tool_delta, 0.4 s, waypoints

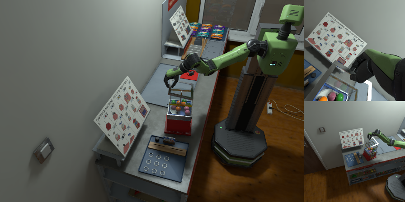R 98 844 1070, -11 99 0, -98 -11 17, 9, tips 14 34 125, 23 57 125, 6 58 125, -10 43 56. Base. Camera 1210, -1 67 74, 100 2 0

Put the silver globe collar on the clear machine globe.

R499497529500500500492t503523491i498491497m500492497r500499500 B500500501
